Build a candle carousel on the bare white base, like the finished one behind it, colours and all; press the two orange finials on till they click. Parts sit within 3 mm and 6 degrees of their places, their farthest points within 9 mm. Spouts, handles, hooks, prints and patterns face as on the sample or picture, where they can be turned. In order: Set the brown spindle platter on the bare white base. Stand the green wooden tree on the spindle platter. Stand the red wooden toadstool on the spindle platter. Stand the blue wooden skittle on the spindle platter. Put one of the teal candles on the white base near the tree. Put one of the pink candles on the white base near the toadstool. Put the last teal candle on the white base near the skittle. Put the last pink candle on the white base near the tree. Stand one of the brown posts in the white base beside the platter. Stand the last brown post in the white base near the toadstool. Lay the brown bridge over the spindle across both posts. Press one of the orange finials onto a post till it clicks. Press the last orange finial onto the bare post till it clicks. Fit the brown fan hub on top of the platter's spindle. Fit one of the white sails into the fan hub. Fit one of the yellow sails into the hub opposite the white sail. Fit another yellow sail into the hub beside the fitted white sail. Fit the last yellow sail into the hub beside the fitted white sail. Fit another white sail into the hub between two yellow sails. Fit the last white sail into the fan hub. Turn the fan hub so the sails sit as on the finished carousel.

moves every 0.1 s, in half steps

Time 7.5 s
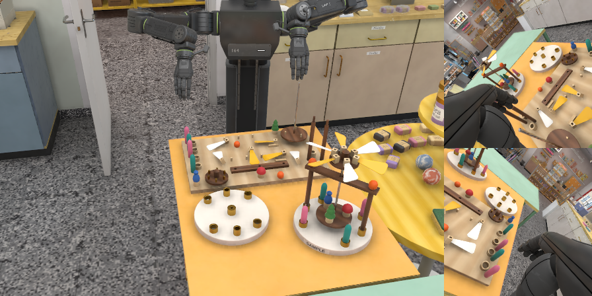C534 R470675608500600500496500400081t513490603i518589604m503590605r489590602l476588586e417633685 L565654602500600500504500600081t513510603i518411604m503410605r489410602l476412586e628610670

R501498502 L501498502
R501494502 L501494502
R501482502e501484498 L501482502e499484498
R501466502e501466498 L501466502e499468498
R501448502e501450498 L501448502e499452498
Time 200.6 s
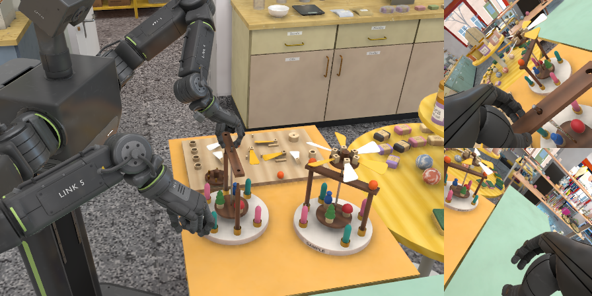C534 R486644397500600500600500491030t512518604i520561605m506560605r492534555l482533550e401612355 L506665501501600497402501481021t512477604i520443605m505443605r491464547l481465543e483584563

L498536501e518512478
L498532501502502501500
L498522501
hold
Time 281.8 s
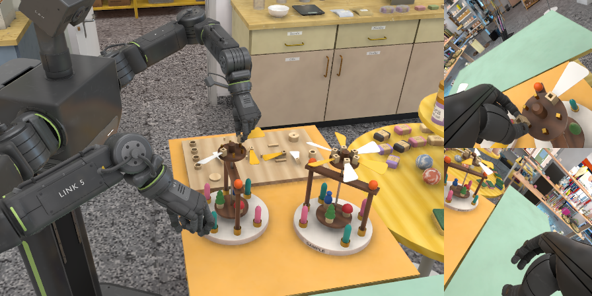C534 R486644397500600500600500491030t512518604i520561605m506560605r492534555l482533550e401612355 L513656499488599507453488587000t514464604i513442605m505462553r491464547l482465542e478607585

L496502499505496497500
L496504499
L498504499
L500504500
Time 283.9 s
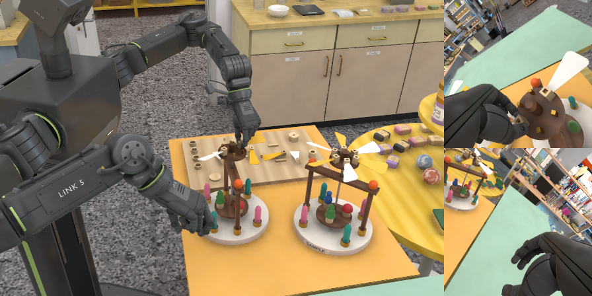C534 R486644397500600500600500491030t512518604i520561605m506560605r492534555l482533550e401612355 L513661499487599508453487587000t513464604i513443605m505462553r491464547l482465542e479609584

hold
L498508501t502484494
L498502501
L498498501
L498498501
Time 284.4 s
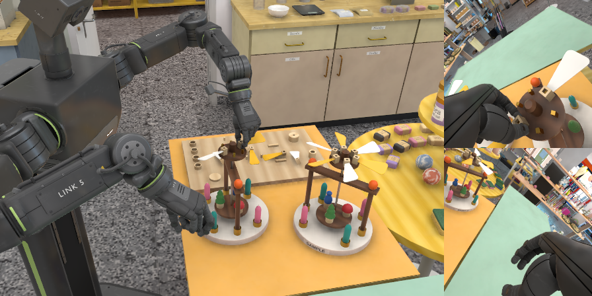C534 R486644397500600500600500491030t512518604i520561605m506560605r492534555l482533550e401612355 L513662499488599508452487587000t513465605i513444604m505462553r491464547l482465542e479609584

hold
hold
L498498501t502487495i502512497
Lt501496498i501504499e501492498
L498496501t500501500i500499500
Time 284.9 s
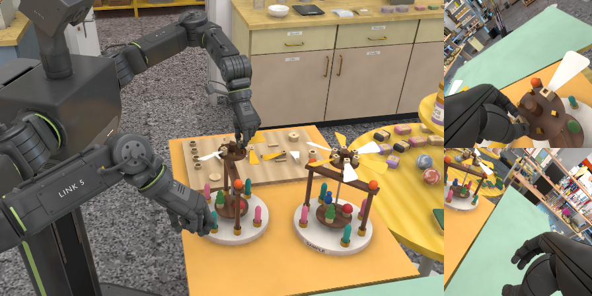C534 R486644397500600500600500491030t512518604i520561605m506560605r492534555l482533550e401612355 L513661499488599508452487587000t513465605i513443605m505462553r491464547l482465542e479609584

Lt500501500
Lt500502500i500498500
Lt500502500i500498500
hold
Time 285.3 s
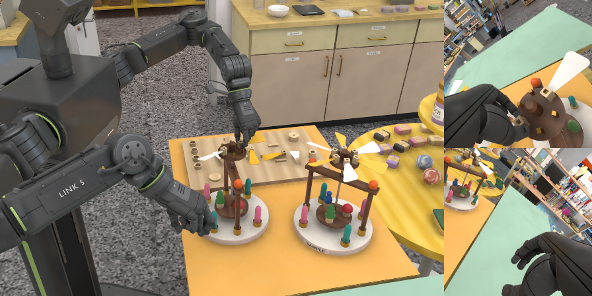C534 R486644397500600500600500491030t512518604i520561605m506560605r492534555l482533550e401612355 L513661499487599509452486587004t513468605i513441605m505462553r491464547l482465542e479608584

Lt500502500m500500501r500500501l500500501
hold
Lt500507499m500501504r500502503l500501503
L498488501t500510500i500498501m500500505r500503504l501502504
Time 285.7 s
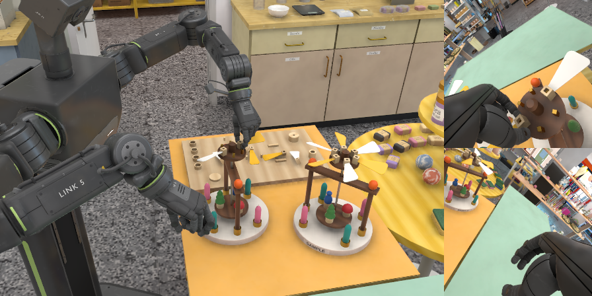C534 R486644397500600500600500491030t512518604i520561605m506560605r492534555l482533550e401612355 L513661499487599509452486587008t513472604i513440605m505463555r491465549l481465544e479608584

L498470501i500499501m500500505r500502505l500501503
L499462518501494498500i500501500m500500505r500500503l501502503
L504468547501482496500i500503500m500501504r500500503l501501503
L507486581504464495500i500504500m500500502
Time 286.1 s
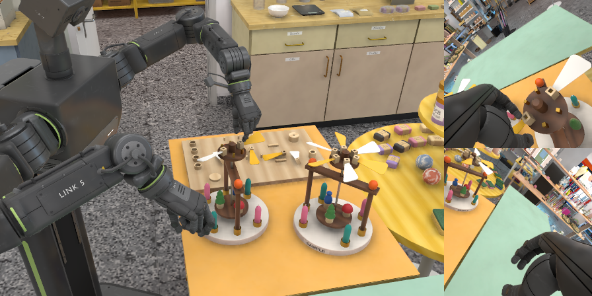C534 R486644396500600500600500491030t512518604i520561605m506560605r492534555l482533550e401612355 L514656502488599508448487584014t513479605i513440605m505463561r491466554l482467548e477607586

L511502611505448491500m500500502r500500502
L511520627507438489500l500500501
L511532634509434490500r500500501l500500501
L511544634510434492500
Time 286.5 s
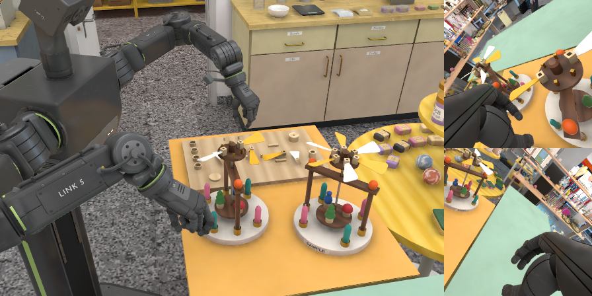C534 R486643397500600500600500491030t512518604i520561605m506560605r492534555l482533550e401612355 L516659522491599508423488562014t513479605i513442606m505463562r492466555l482467550e465613597

L514552632512436493500
L512558630514436494500
L512560630514434494500
L513564628514432494500
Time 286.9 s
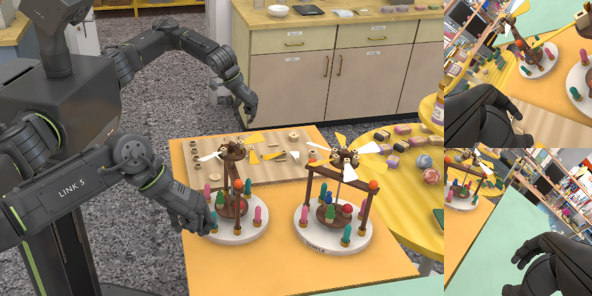C534 R486644397500600500600500491030t512518604i520561605m506560605r492534555l482533550e401612355 L519668543490599511405487530014t513479605i513443606m505463562r492466555l482467550e454620604

L514570624514430494500
L516580616514436494500
L518592609512448495500
L522602595507464496500
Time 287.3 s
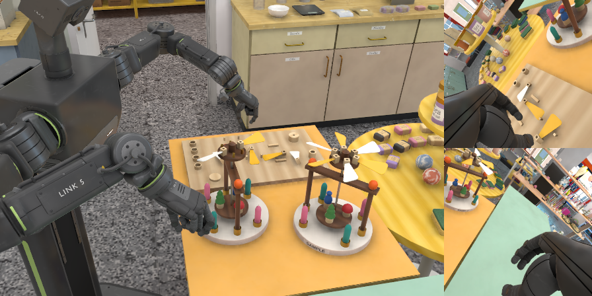C534 R486644397500600500600500491030t512518604i520561605m506560605r492534555l482533550e401612355 L522681562489598514401489496014t513479605i513443606m505463562r492466555l482467550e448624606

L523614583505478497500
L524620571505486497500
L525624561
L520614549502494499500
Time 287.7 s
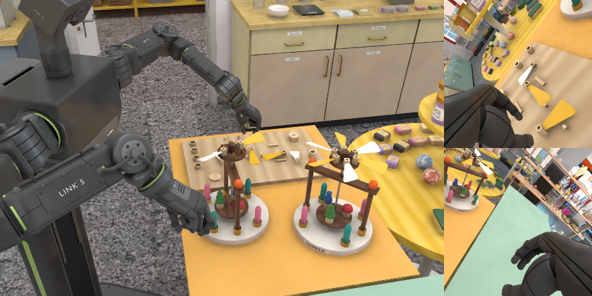C534 R486644397500600500600500491030t512518604i520561605m506560605r492534555l482533550e401612355 L526700573488598514401490488014t513479605i513443606m505463562r492466555l482467550e450625605

L513596535
L507568521
hold
L499516504
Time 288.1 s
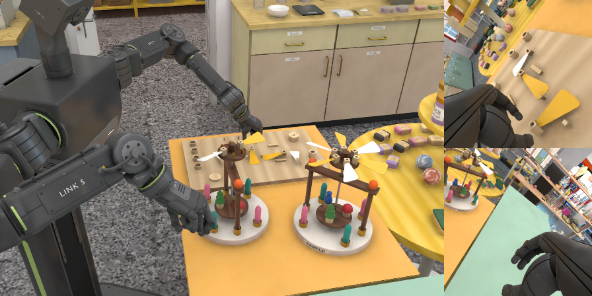C534 R486644397500600500600500491030t512518604i520561605m506560605r492534555l482533550e401612355 L527711576488598515401490486014t513479605i513443606m505463562r492466555l482467550e455626603

hold
hold
hold
L501512498502498499500
L501526496504498499500
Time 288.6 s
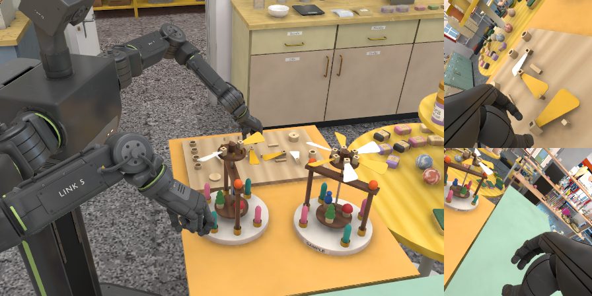C534 R486644397500600500600500491030t512518604i520561605m506560605r492534555l482533550e401612355 L528712577489598515401491486014t513479605i513443606m505463562r492466555l482467550e456626603

L499534496
L499534498502500499500
L497524497
hold
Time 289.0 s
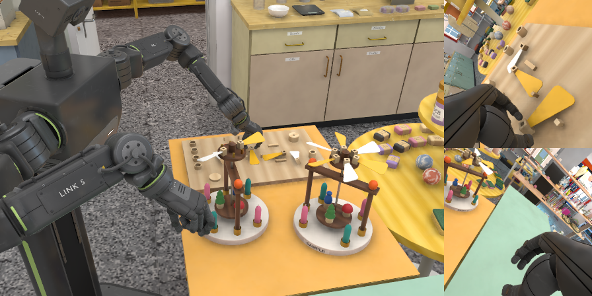C534 R486644397500600500600500491030t512518604i520561605m506560605r492534555l482533550e401612355 L528717576489598517401491486014t513479605i513443606m505463562r492466555l482467550e459627601

hold
L498500499
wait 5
L498498499
hold
hold
Lt500494500i500506500
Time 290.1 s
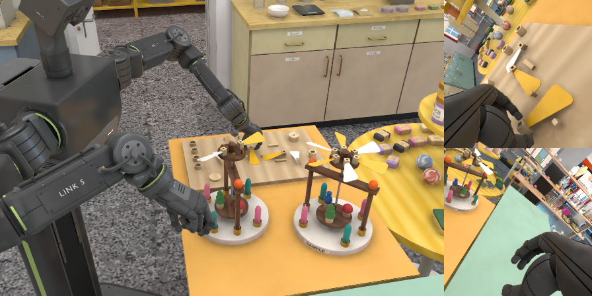C534 R486644397500600500600500491030t512518604i520561605m506560605r492534555l482533550e401612355 L528718576489598517401492486014t513479605i513443606m505463562r492466555l482467550e460627601

L498500499
Li500506500
L498502499t500494500i501506500
L498502499i501506500
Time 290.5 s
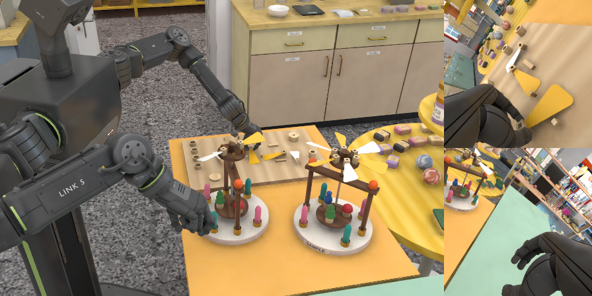C534 R486644397500600500600500491030t512518604i520561605m506560605r492534555l482533550e401612355 L528718576489598517401492486005t513473605i513449606m505463562r492466555l482467550e460627601

L498502499t500498499i501503499
Lt501491497i501508497m500500499r500500499l500500499
Lt502484494i502514494m500500497r500500497l500500498
Lt502481493i502517493l501500498
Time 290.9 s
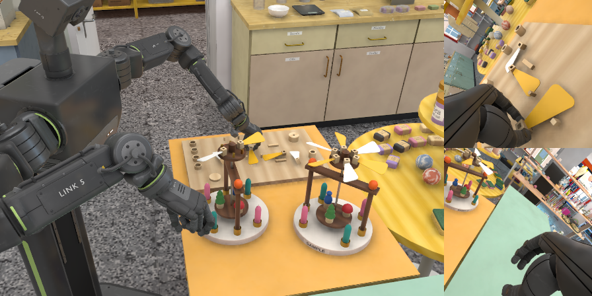C534 R486644397500600500600500491030t512518604i520561605m506560605r492534555l482533550e401612355 L528719576489598517401492486003t513472604i513451605m505463561r492466554l482467549e460627600

Lm500500497l501500498
Li503517493m500500497r500500498l501499498
Lr500500498
L498490499m500500497r500500498l500500498
L498472499
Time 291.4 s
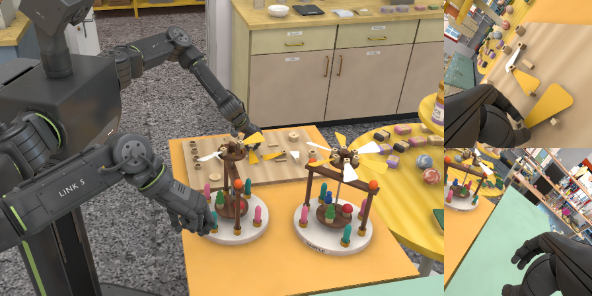C534 R486644397500600500600500491030t512518604i520561605m506560605r492534555l482533550e401612355 L528718576489598517401492486002t513472604i513451605m505463557r492466551l483467546e460627600

L497452495m500500498r500500498l500500498
L495436486m500500498r500500498
L494422469499500498500
L493408450m500500498r500499498l500499499
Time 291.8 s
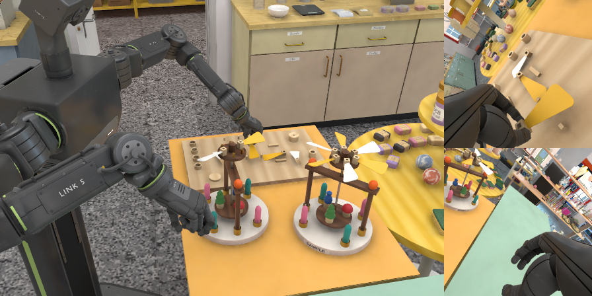C534 R486644397500600500600500491030t512518604i520561605m506560605r492534555l482533550e401612355 L527710574490598516401492486002t513472604i513451605m505463555r492466549l482467544e456626603

L491398433497500495500
L490390425
L488388422497502495500
L489386420497502495500
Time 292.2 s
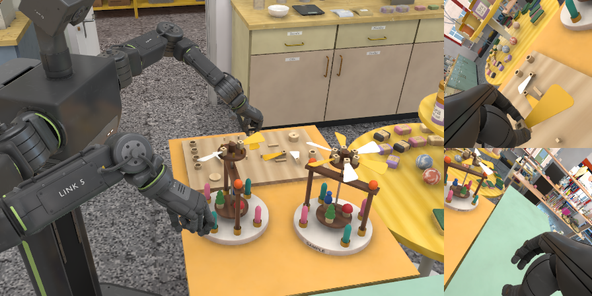C534 R486644397500600500600500491030t512518604i520561605m506560605r492534555l482533550e401612355 L527693563492599515401495486002t513472604i513451605m506463553r492465548l482466544e454624603

L489386420497502495500
L489386420497500495500
L489390420497500497500
Re500500500 L488396422497502497500e542450474
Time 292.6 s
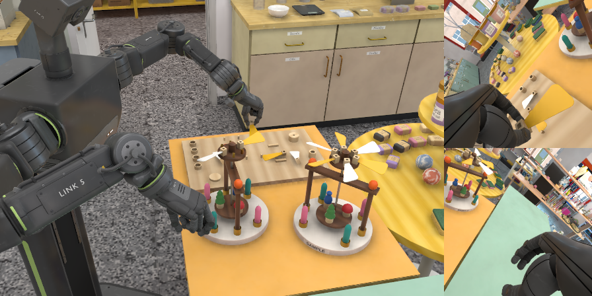C534 R486644397500600500600500491030t512518604i520561605m506560605r492534555l482533550e402612355 L525675550495599514401497486002t513472604i513451605m506463553r492465548l482466544e458621602

L488402422497502497500e543424470
L487404418497502495500e548396455
L485410411e548382445
L484418398499500496500t503482494r500499499l500499499e553380427
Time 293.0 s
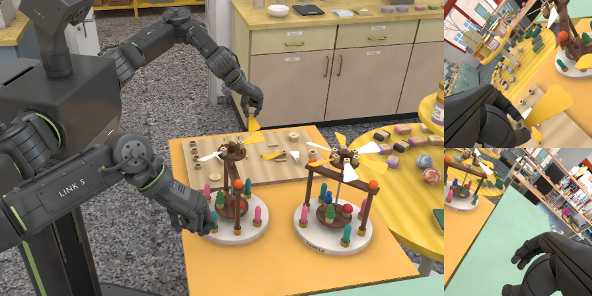C534 R486644397500600500600500491030t512518604i520561605m506560605r492534555l482533550e401612355 L524660536498599512401499488002t513472604i513451605m506463553r492465548l482466544e466608596

L484432386e555382411
L478448376499500498500e552380392
L473462370e544380375
L466476368497500497500e533384364
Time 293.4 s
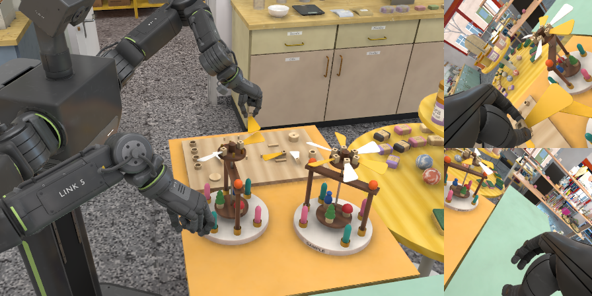C534 R486644397500600500600500491030t512518604i520561605m506560605r492534555l482533550e402612355 L521650517499599512401501488002t513472605i513451605m506463553r492465547l482465543e474588580

L459486369e528402360
L452494371495500496500e517414355
L450502379495502496500e511432360
L454514396e510458378
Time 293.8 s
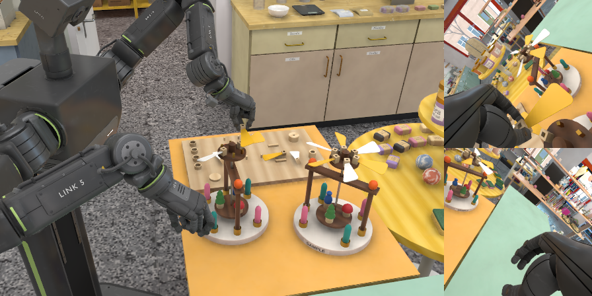C534 R486644396500600500600500491030t512518604i520561605m506560605r492534555l482533550e401612355 L514649496501599510401503487002t514472605i513451605m506463553r492465547l482465543e478573557

L462524419497502497500
L474534449
L485536473
L492528490
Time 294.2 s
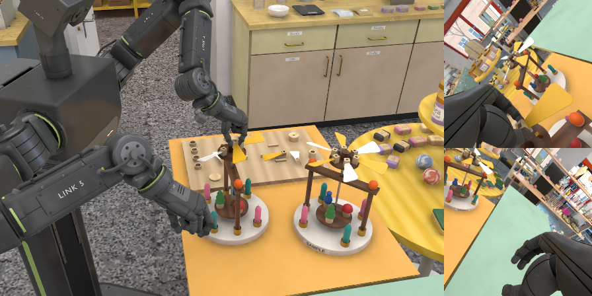C534 R486644396500600500600500491030t512518604i520561605m506560605r492534555l482533550e401612355 L510653485503600509401504488002t514472605i513451605m506463553r492465547l482465543e480571544

hold
hold
L498502501
hold
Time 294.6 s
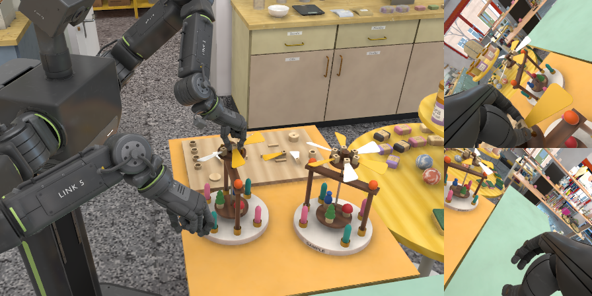C534 R486644396500600500600500491030t512518604i520561605m506560605r492534555l482533550e401612355 L509655484503600509401504488002t514472605i513451605m506463553r492465547l482465543e481572542

hold
hold
L497502503502498499500
L495506503507498498500
L495508503507498496500e494490469
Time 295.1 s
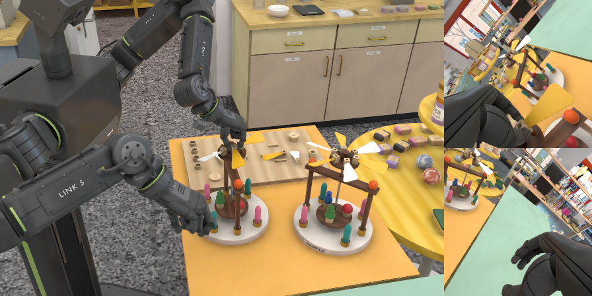C534 R486644397500600500600500491030t512518604i520561605m506560605r492534555l482533550e401612355 L509656484503599511401505488002t514472605i513451605m506463553r492465547l482465543e481572541

L495508503507500496500e490484468
L497506503e488482474
L498504506e492488483
L500504506
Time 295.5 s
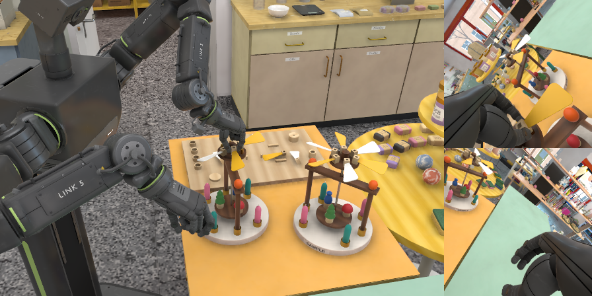C534 R486644396500600500600500491030t512518604i520561605m506560605r492534555l482533550e401612355 L509657484505599514401506488002t514472605i513451605m506463553r492465547l482465543e480570537

L500504506
L499506504
L498506501
L498508501
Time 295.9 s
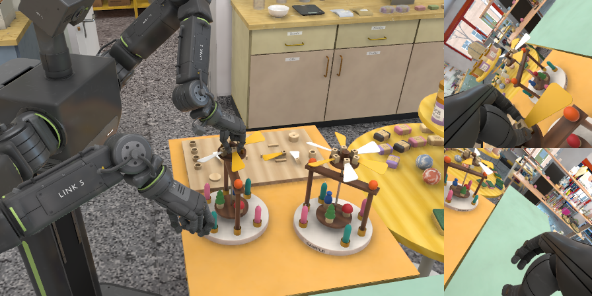C534 R486644396500600500600500491030t512518604i520561605m506560605r492534555l482533550e401612355 L509658485505599514401506488002t514472605i513451605m506463553r492465547l482465543e480570536

hold
hold
hold
hold
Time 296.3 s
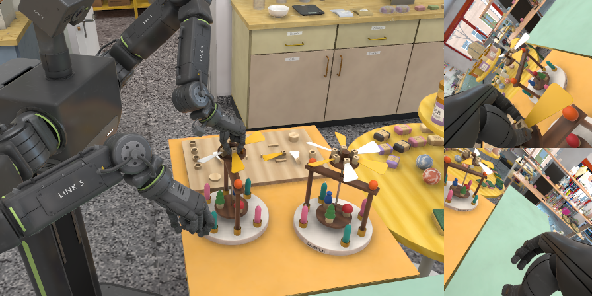C534 R486644396500600500600500491030t512518604i520561605m506560605r492534555l482533550e401612355 L509659485505599514401506488002t514472605i513451605m506463553r492465547l482465543e480570536

L499502504498500499500t502481493i503518493r499499500
L499504504496502501500
L499508504494502500500
L499512504492502500500
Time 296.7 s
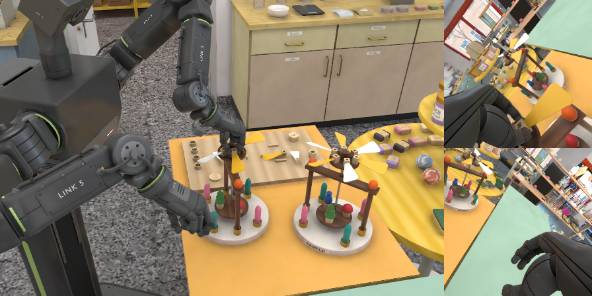C534 R486644396500600500600500491030t512518604i520561605m506560605r492534555l482533550e401612355 L509660485505599511401506489002t514472605i513451606m506463553r491464547l482465543e480570537

L499514504492500498500
L497516503
L497516503
L497516503
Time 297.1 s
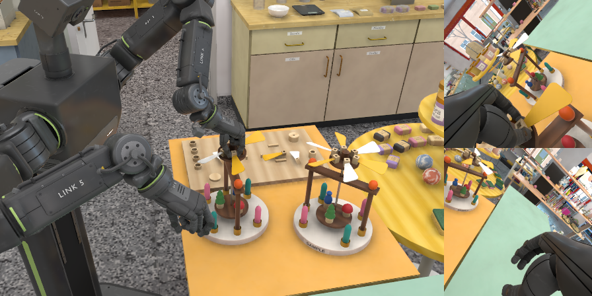C534 R486644396500600500600500491030t512518604i520561605m506560605r492534555l482533550e401612355 L509662485506599509401507488002t514471605i513451606m506463553r491464547l482465543e481572537

L499512504
L499508504
L501502504
L501498504
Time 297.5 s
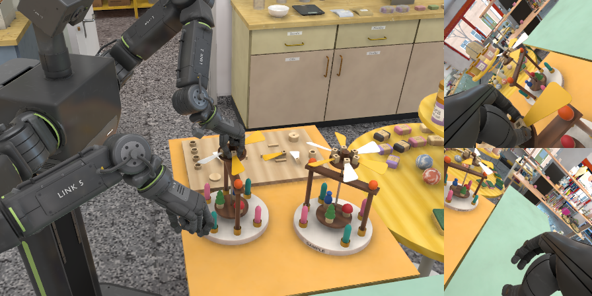C534 R486644396500600500600500491030t512518604i520561605m506560605r492534555l482533550e401612355 L509662485506599509401507488002t514471604i513450606m506463553r491464547l482465543e482572537

hold
Li503519492
hold
hold
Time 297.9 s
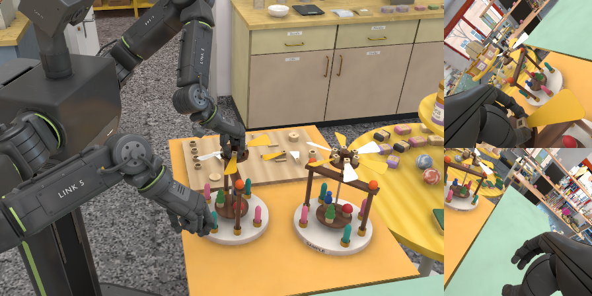C534 R486644396500600500600500491030t512518604i520561605m506560605r492534555l482533550e401612355 L509662485505599509401506488001t513471604i522452606m505463553r491464547l482465543e482572538

Lt503482493i497520491
hold
Lt507482493
L499500504500494500500i503518492
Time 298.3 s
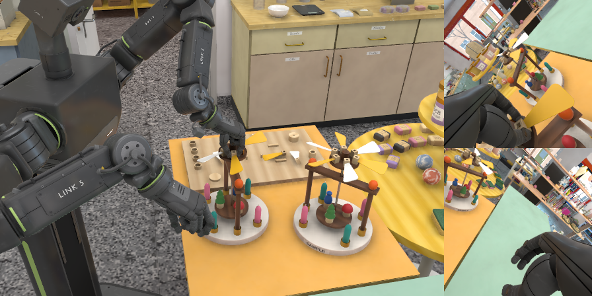C534 R486644396500600500600500491030t512518604i520561605m506560605r492534555l482533550e401612355 L509662485505599509401506488002t514472605i513451606m506463553r491464547l482465543e482572538

L499500504500486500500
L499500504500478500500
L498500501500474500500t502481493i496520490e499500473
L498500501500478500500t504481492i493520489
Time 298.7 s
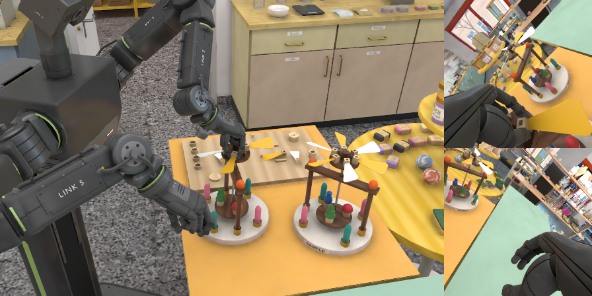C534 R486644396500600500600500491030t512518604i520561605m506560605r492534555l482533550e401612355 L509662485504599509403506477001t512471604i519452606m506463553r491464547l482465543e482572535

Lt507481493i495520490
Li500518492
L499500504i502516493
hold
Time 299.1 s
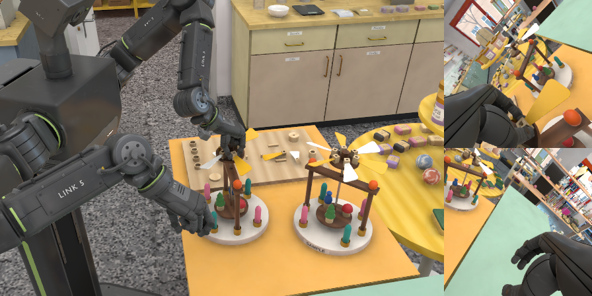C534 R486644396500600500600500491030t512518604i520561605m506560605r492534555l482533550e401612355 L509662485504599509404506473002t519472605i519451606m505463553r491464547l482465543e481572534

Lt501481492i500518492
Li497521490
hold
L499502504
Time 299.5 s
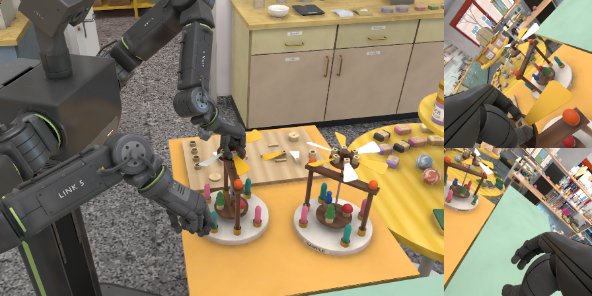C534 R486644396500600500600500491030t512518604i520561605m506560605r492534555l482533550e401612355 L509662485504599509404506473002t517472604i514451605m506463553r491464547l482465543e481572534

Lt503481493i501518492
hold
hold
hold
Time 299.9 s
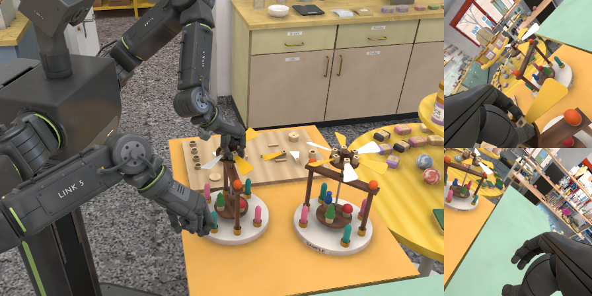C534 R486644396500600500600500491030t512518604i520561605m506560605r492534555l482533550e401612355 L509662485504599509404506473002t519471604i517451606m505463553r491464547l482465543e481572534

hold
L497502503500508500500t499482493i500519491
L497502503500518500500
L497500503500524500500
L499500504500524500500
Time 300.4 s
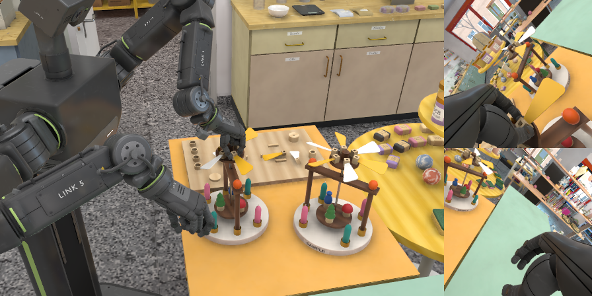C534 R486644396500600500600500491030t512518604i520561605m506560605r492534555l482533550e401612355 L509662485505599509402506480002t519471604i514451605m506463553r491464547l482465543e481572535

L499500504500518500500t499482493i502518492
hold
hold
Lt498482493i498520491
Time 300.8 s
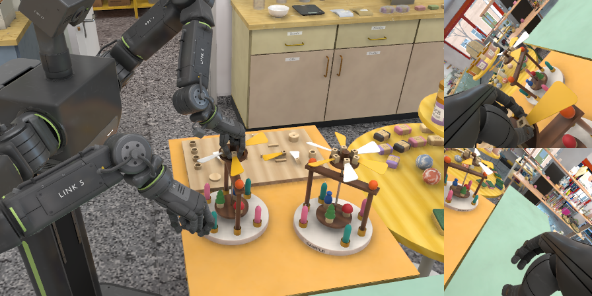C534 R486644396500600500600500491030t512518604i520561605m506560605r492534555l482533550e401612355 L509662485505599509401506487002t517472604i520451606m505463553r491464547l482465543e481572537

hold
Lt503482493
hold
Lt505481493i502518492
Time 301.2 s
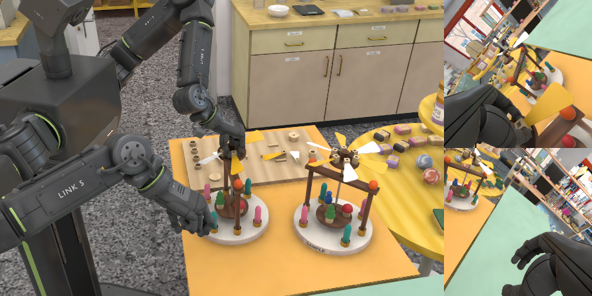C534 R486644396500600500600500491030t512518604i520561605m506560605r492534555l482533550e401612355 L509662485505599509401506488002t515472604i514451605m506463553r491464547l482465543e481572538

hold
L499500504500496500500
L499500504500490500500
L499500504500486500500t500482493
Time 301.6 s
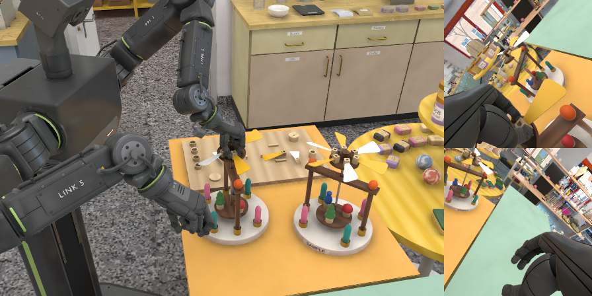C534 R486644396500600500600500491030t512518604i520561605m506560605r492534555l482533550e401612355 L509662485505599509401506486002t517471604i513451605m506463553r491464547l482465543e481572537

L498500501500484500500
L498500501500488500500
L498500501500492500500
hold
